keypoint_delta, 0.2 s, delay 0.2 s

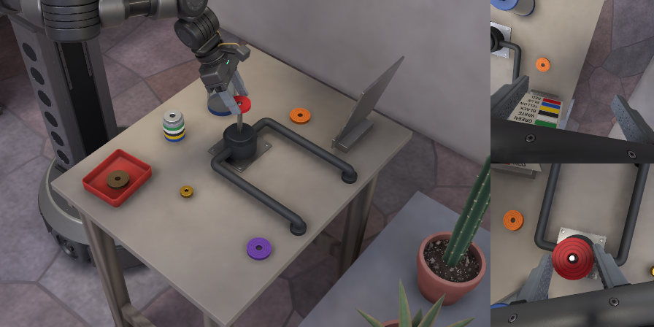R -14 957 1062, 42 90 -12, -27 0 -96, 53. L 147 793 1299, 0 100 0, 62 0 79, 110. Base. Camera 1119, 0 74 67, 100 0 0

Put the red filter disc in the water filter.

R500533500498499491504499510 L500500500 B500500500
